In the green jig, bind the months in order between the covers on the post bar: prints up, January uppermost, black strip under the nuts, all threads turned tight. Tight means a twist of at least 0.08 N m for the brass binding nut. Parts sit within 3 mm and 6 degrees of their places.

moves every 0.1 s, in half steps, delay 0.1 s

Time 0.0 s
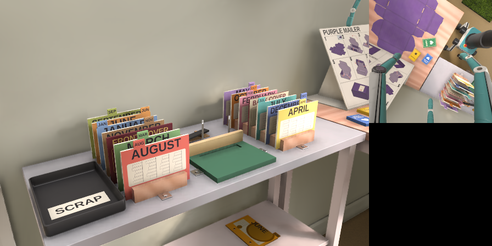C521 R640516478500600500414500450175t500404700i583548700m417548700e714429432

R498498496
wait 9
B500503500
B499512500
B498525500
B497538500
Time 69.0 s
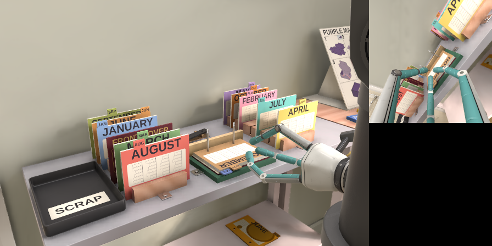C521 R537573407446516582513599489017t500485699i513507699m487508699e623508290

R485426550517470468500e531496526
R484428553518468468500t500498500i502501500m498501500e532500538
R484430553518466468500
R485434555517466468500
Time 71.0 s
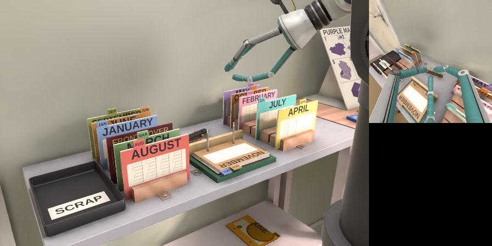C521 R530539446424559527558543569021t500483699i515508699m486509699e657480370

R508496542513466466500
R507498541513464466500
R506502539511464466500
R506506539512464468500
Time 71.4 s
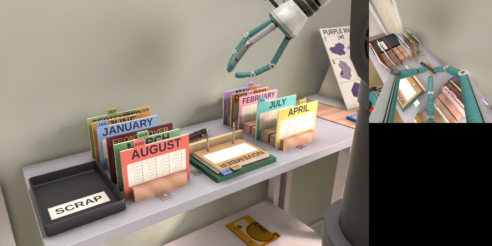C521 R532540453432571518549526583021t500483699i515508699m486509699e654471385

R506508539510464469500
R508512538510464469500
R508512538510464469500
R510516537510464469500
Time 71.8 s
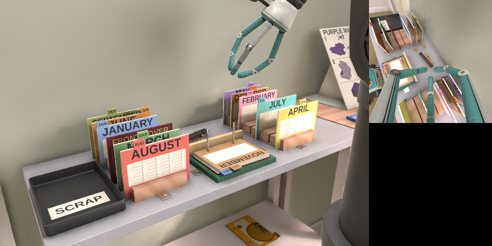C521 R534543460443582509534513593021t500483699i515508699m486509699e646472393

R513516538510462469500
R514516540510462469500
R514516540510462469500
R513518538510462469500
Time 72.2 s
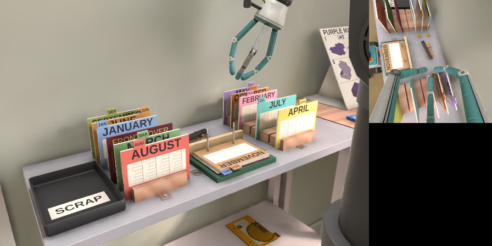C521 R537547466457590503514504599021t500483699i515508699m486509699e637474400

R515518539508462470500
R517516538509460472500
R517516538507460473500
R517516538507460473500
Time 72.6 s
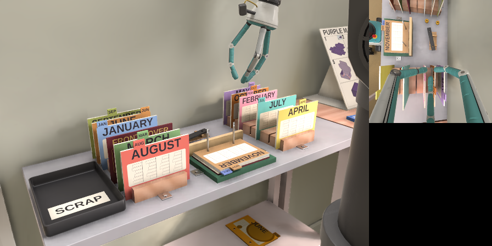C521 R541551473472596499492498600021t500483699i515508699m486509699e626475406

R517514538507460473500
R517512538508460474500
R516510537506458475500
R518510536507460477500
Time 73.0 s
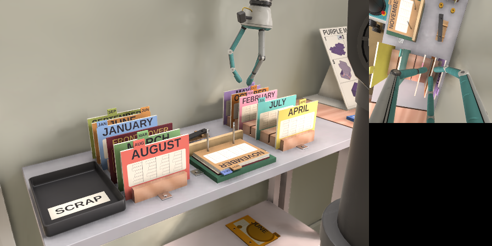C521 R545554480487599498468498595021t500483699i515508699m486509699e616474412

R514508531506464480500
R511506526506472484500
hold
R504498505502492495500
